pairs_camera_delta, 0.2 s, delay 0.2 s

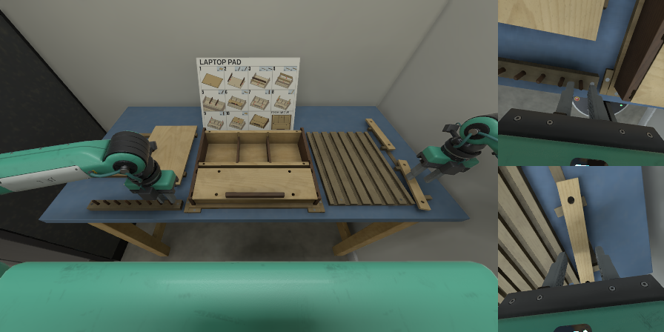R 582 39 567, 0 62 78, 98 16 -12, 46. L -253 101 514, 0 62 79, 100 0 0, 23. Base. Head 0 52. Camera 506, 0 -62 -79

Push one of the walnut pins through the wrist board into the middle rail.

R: position x=+0 y=+0 z=+0 | L: position x=+0 y=+5 z=+6 | base forward=+0 left=+0 turn_left=+0.0
